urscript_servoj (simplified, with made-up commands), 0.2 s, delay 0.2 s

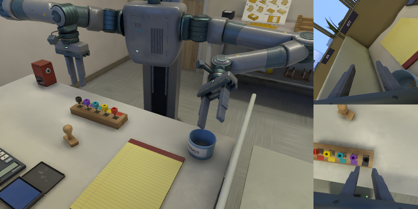R joints 108 44 -95 125 104 -89 89, 480 -185 135, 2 0 -100, -14 -99 0, 34. L joints 87 78 -101 143 2 -64 45, 605 359 157, 96 -1 -27, -20 -70 -69, 60. Torso joints 528. Base. Camera 1122 355 531, -80 -25 -54, -30 95 1
right: servoj([1.8878, 0.7636, -1.6576, 2.1849, 1.8118, -1.5468, 1.5534])
right: rq_move(186)
left: servoj([1.5213, 1.3615, -1.7627, 2.5005, 0.0390, -1.1254, 0.7929])
left: rq_move(136)
set_torso([0.528])
set_base([0.000, 0.000, 0.0000])

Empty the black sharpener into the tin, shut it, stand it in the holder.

right: servoj([1.9188, 0.7670, -1.6338, 2.1967, 1.8600, -1.5699, 1.5661])
left: servoj([1.5215, 1.3611, -1.7626, 2.4998, 0.0401, -1.1251, 0.7924])
set_base([0.000, 0.000, 0.0003])
